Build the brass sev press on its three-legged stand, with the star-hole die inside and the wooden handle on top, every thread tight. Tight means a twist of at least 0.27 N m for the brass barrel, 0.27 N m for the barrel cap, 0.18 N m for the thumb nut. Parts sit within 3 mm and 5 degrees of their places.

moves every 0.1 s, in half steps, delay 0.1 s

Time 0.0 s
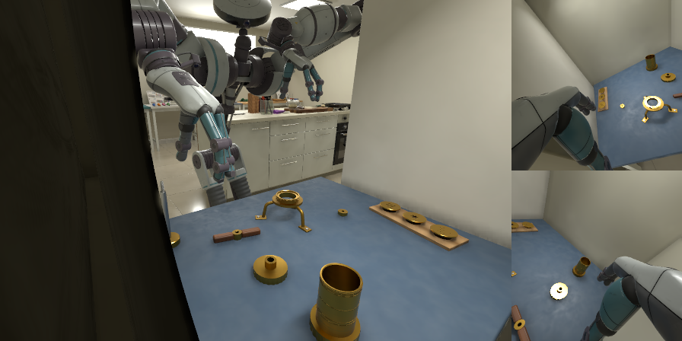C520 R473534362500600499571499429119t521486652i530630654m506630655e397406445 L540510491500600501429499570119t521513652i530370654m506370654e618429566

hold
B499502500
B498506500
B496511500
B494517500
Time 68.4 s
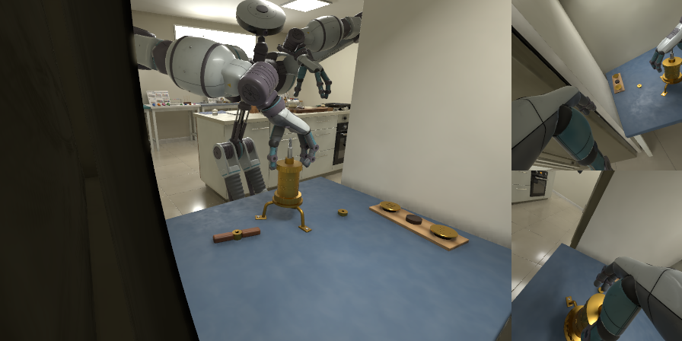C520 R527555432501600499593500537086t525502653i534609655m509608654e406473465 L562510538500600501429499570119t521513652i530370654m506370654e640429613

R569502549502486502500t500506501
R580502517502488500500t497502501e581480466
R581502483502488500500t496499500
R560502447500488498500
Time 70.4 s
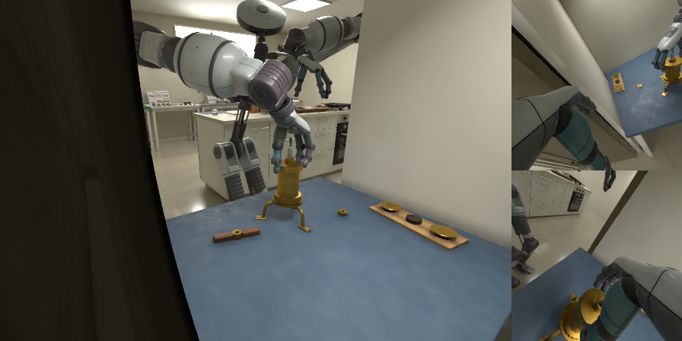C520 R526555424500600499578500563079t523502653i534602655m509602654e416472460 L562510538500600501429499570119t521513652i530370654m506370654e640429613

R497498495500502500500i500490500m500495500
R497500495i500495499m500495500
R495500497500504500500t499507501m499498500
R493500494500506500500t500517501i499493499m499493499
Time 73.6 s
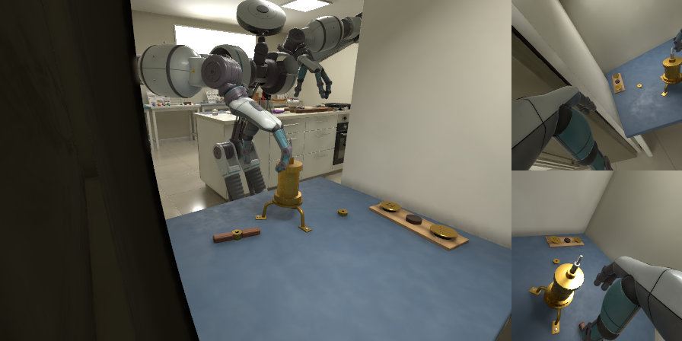C520 R501553407500600501577500436085t521505653i534610655m510611654e381491482 L562510537500600501429499570119t521513652i530370654m506370654e640429613

R419586448498558502500e482516519
R421584449498556502500
R432576455498548502500
R444568464498540502500
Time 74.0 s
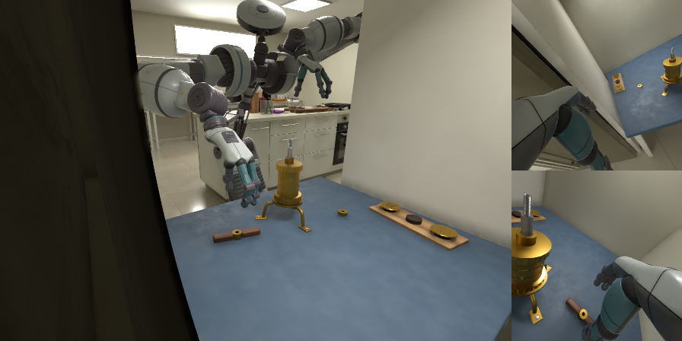C520 R484571396500600501545501411085t521505654i534610655m510611654e379494485 L562510538500600501429499570119t521513652i530370654m506370654e640429613

R468550479498524502500
R485540493500510502500
R498522500
R500510500
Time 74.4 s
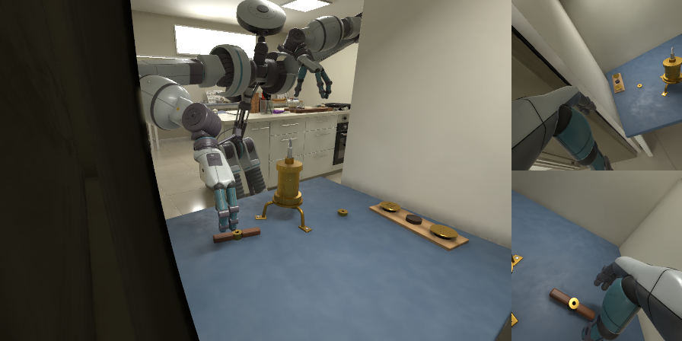C520 R478581393500600501531501405085t521505654i534610655m510611654e380493483 L562510537500600501429499570119t521513652i530370654m506370654e640429612

hold
hold
R502510500498500500500i499499500m499499500
R504524501t500504500i499496500m499495500
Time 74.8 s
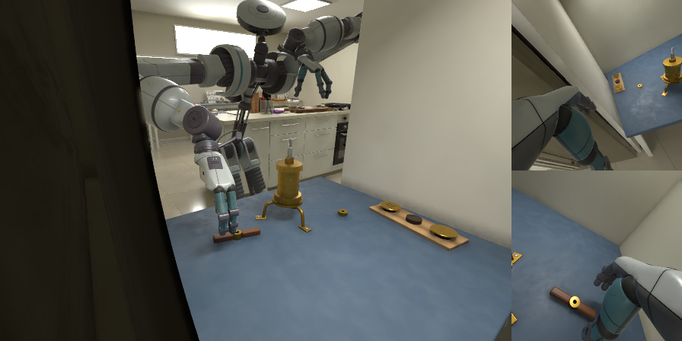C520 R478581392500600500531500405085t521505654i534610655m510611654e381492483 L562510538500600501429499570119t521513652i530370654m506370654e640429613

R504540501t500507500i500493500m500492500
R502548500500502500500t500510500i500490500m500490500
R502544500t500510500i500489500m500489500
R502536500t500510500i500489500m500489500
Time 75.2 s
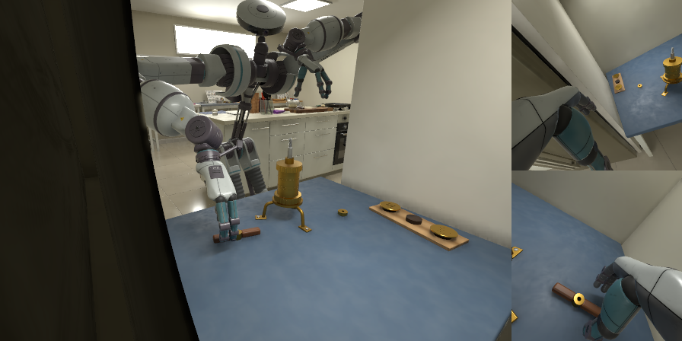C520 R479590393500600500530500405067t522513654i534601655m509601654e384490479 L562510538500600501429499570119t521513652i530370654m506370654e640429612

R500528500t500509500i500489500m500489500
R500520500t500509500i500493500m500490500
Rt500509500i500494500m500495500
Rt500503499
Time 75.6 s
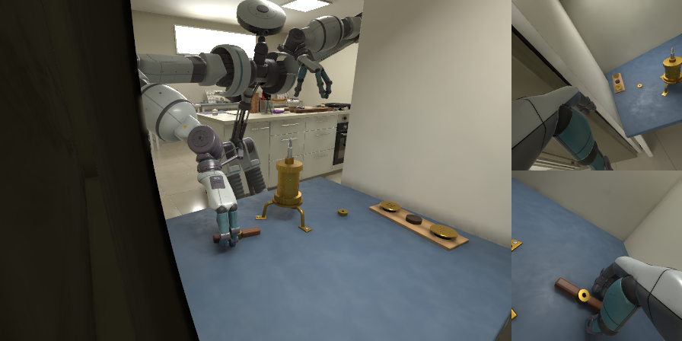C520 R479594393500600500530500405047t521522654i534590655m509588654e386488477 L562510538500600501429499570119t521513652i530370654m506370654e640429612

Rt501514497i499491498m500494498
Rt502523495i499486497m500488497
Rt502521496
R498502502i499491498m500492498
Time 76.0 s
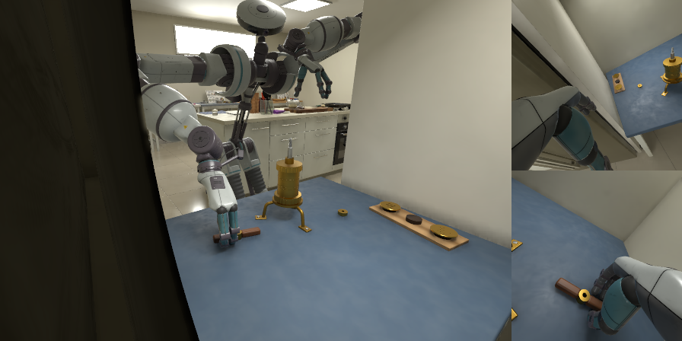C520 R479595393500600500530500405019t522539651i533579653m509579652e386488477 L562510538500600501429499570119t521513652i530370654m506370654e640429612

R498496502t500505499i500495500m500495499
R500494500t500505499i500494500m499494499
Rt500507498i500494499
R500498500t500510498i499493499m500493499
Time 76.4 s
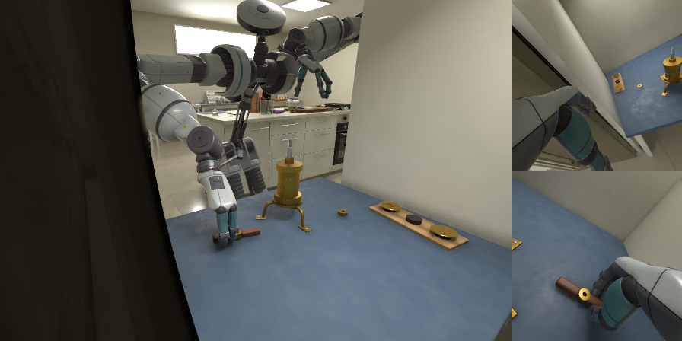C520 R479594393500600500530500405016t523540651i533576654m509576653e386488478 L562510538500600501429499570119t521513652i530370654m506370654e640429613

hold
Rt500511497
Rt500513497i499492498m499492498
hold
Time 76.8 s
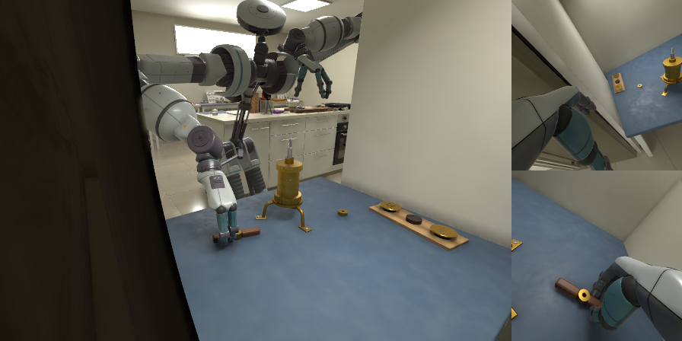C520 R479594393500600500530500405015t522539652i533575654m509575654e386488478 L562510538500600501429499570119t521513652i530370654m506370654e640429613

hold
Rt501514496
hold
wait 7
R500484500
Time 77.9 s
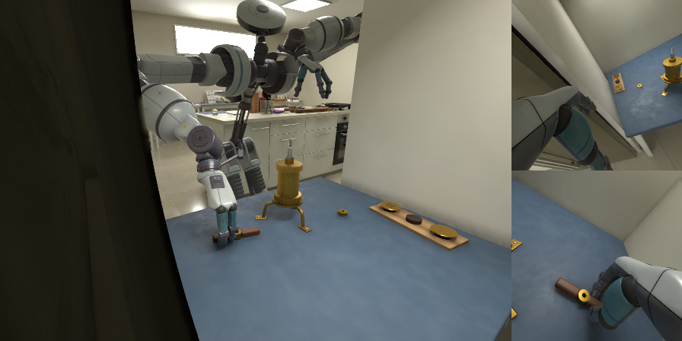C520 R479594393500600500530500405015t522539652i533574654m509575654e386488478 L562510537500600501429499570119t521513652i530370654m506370654e640429613

R502464500
R511440496500494500500
R524422493500486500500
R539408490500478500500
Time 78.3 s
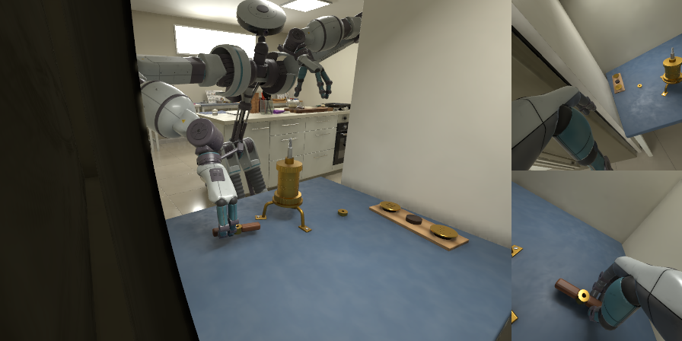C520 R480585392500600499533499406015t522539652i533574654m509575654e383491481 L562510537500600501429499570119t521513652i530370654m506370654e640429613

R548402488500474500500
R552400485500472500500
R550400484502472500500
R550400484502470500500
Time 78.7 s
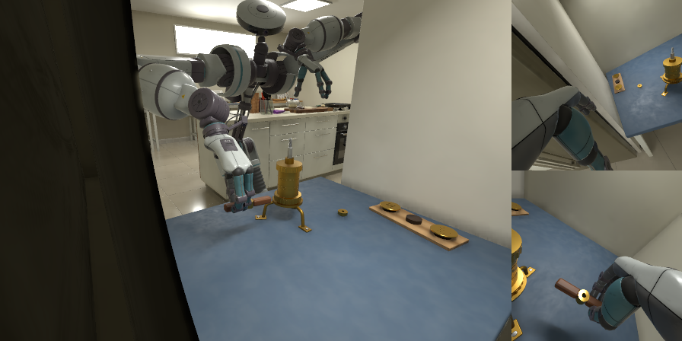C520 R490564389500600499550499414015t522539652i533574654m509575654e386487478 L562510537500600501429499570119t521513652i530370654m506370654e640429612

R550400484500470498500e527466479
R552400485500472498500e531464478
R552400486500472500500e536460475
R556400496500466500500e536454475
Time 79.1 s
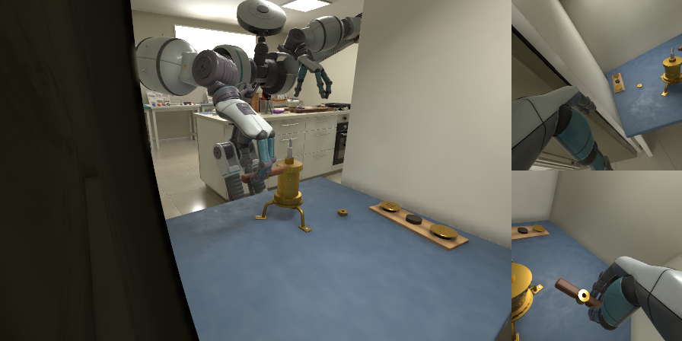C520 R501543386500600499568499426015t522539652i533574654m509575654e392479473 L562510538500600501429499570119t521513652i530370654m506370654e640430612

R557408510502460500500e536458475
R557426539502450498500
R555452567502442498500
R549476586500440498500
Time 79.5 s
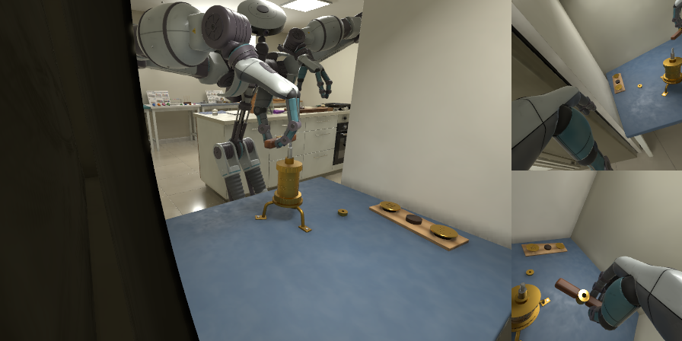C520 R513526391500600499588500452015t522539652i533574654m509575654e399472469 L562510537500600501429499570119t521513652i530370654m506370654e640429612

R543490595500440500500
R536500589502448500500
R529504574502458500500
R519514545504474499500
